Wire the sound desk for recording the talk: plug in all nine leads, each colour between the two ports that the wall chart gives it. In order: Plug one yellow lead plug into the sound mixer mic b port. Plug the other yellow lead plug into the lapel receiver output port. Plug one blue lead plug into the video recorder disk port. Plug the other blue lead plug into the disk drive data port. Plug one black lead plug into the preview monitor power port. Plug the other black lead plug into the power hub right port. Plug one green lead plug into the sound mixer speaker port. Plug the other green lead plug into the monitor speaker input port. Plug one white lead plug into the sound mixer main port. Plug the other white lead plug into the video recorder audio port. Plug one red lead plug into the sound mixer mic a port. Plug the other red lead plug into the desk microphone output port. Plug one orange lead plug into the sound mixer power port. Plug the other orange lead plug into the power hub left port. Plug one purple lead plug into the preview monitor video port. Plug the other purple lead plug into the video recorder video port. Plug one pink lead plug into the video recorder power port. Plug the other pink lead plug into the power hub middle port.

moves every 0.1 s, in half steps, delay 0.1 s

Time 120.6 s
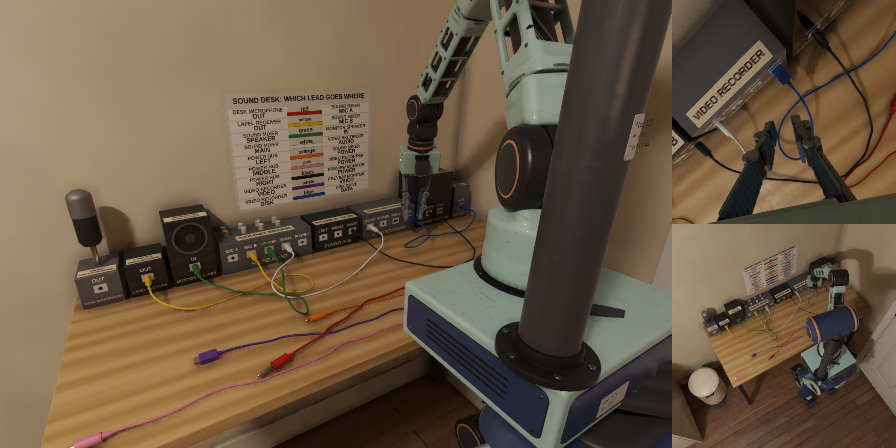C521 R556585490501598518600501494025e568455416

R568502499499538497500
R568502497500538500500
R569504495500538500500
R569504495500538500500
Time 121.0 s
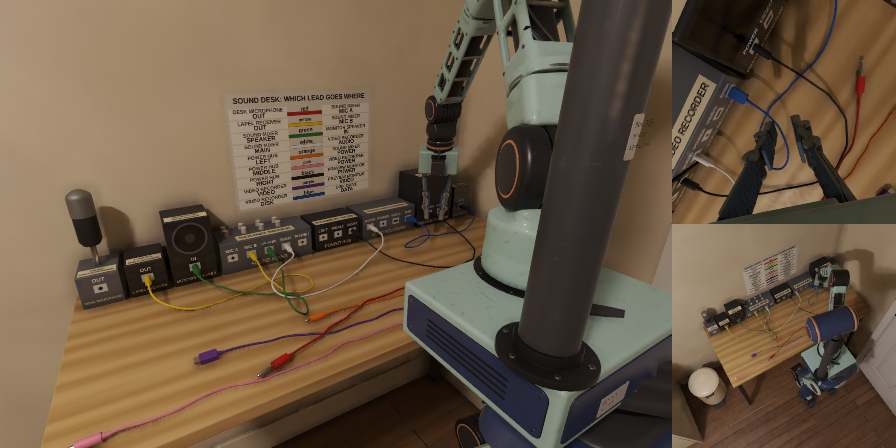C521 R571585489506599516594500465025e570455416

R568504497501536498500
R570502497501536498500
R568502497500538500500
R569504495500538500500
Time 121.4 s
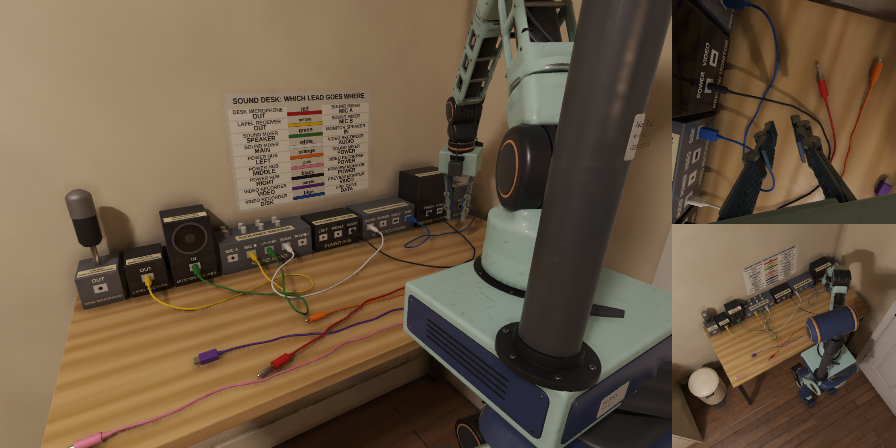C521 R586586488510598514580500440025e572456417

R569504495500538500500
R564502498498534499500
R552502496499528497500
R539502498501522498500
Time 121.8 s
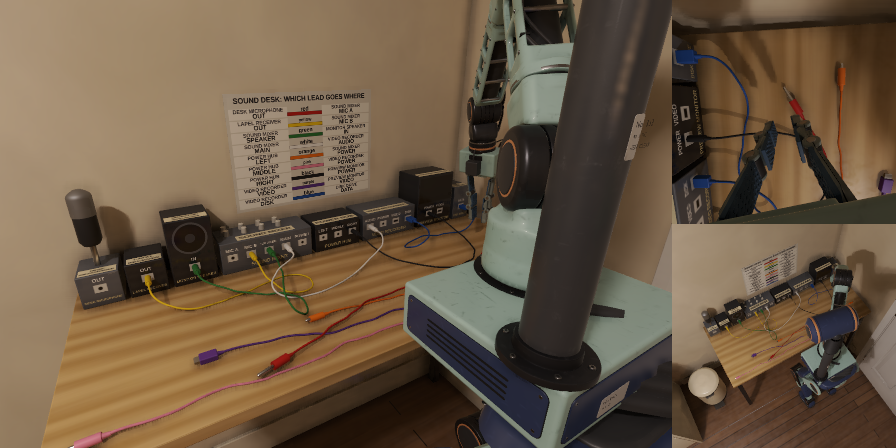C521 R601587488513599510561500421025e574458419

R521502499500512500500
R513500500500506500500
R504500499
hold
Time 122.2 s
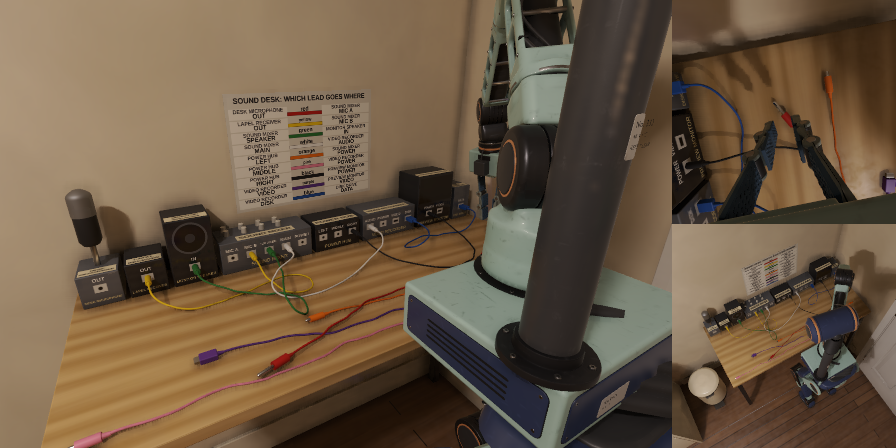C521 R605587487514599509554500416025e575458419

hold
hold
R500504500500494500500
R501510498500486500500
